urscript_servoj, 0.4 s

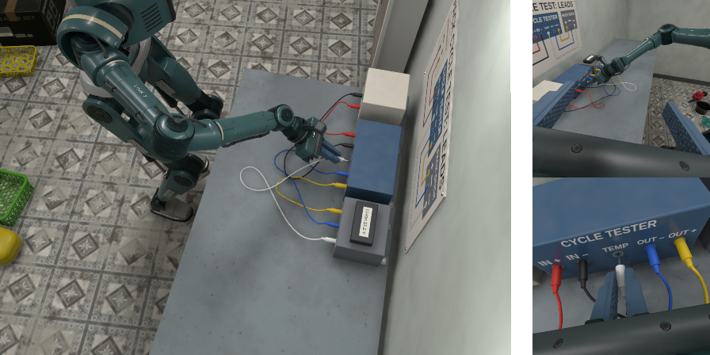R joints 84 38 -109 83 -149 43 82, 669 -221 875, 78 0 -63, 0 -100 1, 11. L joints 29 39 20 122 -66 89 -34, 372 218 1183, 26 -94 -22, -96 -22 -20, 110. Torso joints 384. Base. Camera 659 -950 2043, -12 47 -88, 97 23 -1
servoj([1.4597, 0.6654, -1.8992, 1.4516, -2.6056, 0.7419, 1.4227]) # right
rq_move(231) # right
servoj([0.4979, 0.6894, 0.3564, 2.1232, -1.1478, 1.5593, -0.5852]) # left
rq_move(0) # left
set_torso([0.384])
set_base([0.000, 0.000, 0.0000])

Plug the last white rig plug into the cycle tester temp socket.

servoj([1.4583, 0.6417, -1.8959, 1.4025, -2.5817, 0.7213, 1.3984]) # right
rq_move(254) # right
servoj([0.4977, 0.6892, 0.3561, 2.1221, -1.1479, 1.5594, -0.5862]) # left
